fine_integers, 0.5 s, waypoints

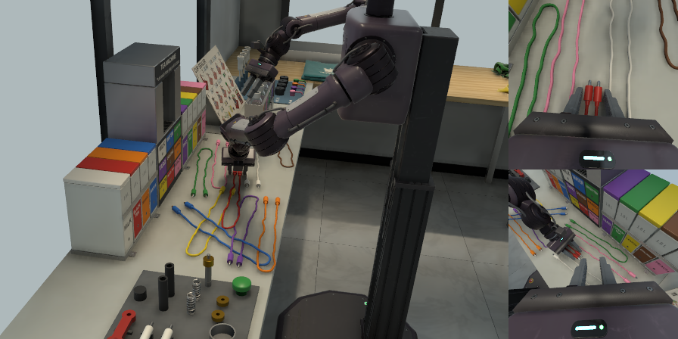R 441 -301 1025, 43 51 -75, 77 -64 0, 24. L 444 -156 788, 9 -56 -82, -99 -16 0, 40. Base. Camera 200 1526 1620, 10 -89 -44, -99 -13 5
44076,-30129,102508,-24312,-11343,-9299,2383,44368,-15619,78807,20353,-17377,6426,3987,0,0,0

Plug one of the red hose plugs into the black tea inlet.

44092,-30134,102504,-24310,-11340,-9299,2383,44336,-15567,80030,20353,-17379,6421,2407,10,1,-2
